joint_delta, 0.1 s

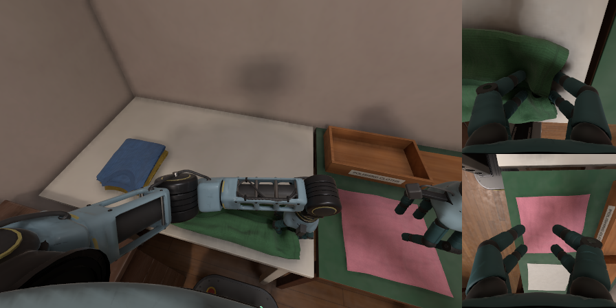R joints 119 90 -114 132 93 -93 44, 344 -327 190, 0 0 -100, 100 -2 0, 40, tips 19 -28 131, 19 28 131, -19 28 131, -19 -28 131. L joints 48 -6 -78 83 45 -101 170, 339 -109 16, 0 5 -100, -2 -100 -5, 37, tips 19 26 131, 19 -27 131, -19 -27 131, -19 24 131. Torso joints 680. Base. Head 14 52. Camera 125 16 594, 60 15 -78, 25 -97 0

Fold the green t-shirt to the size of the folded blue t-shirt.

R500500500499501499499501t500500500i500500501m500500500r500500500 L499498497491499501498472t500488496i500518495m500518495r500484495 B500500500
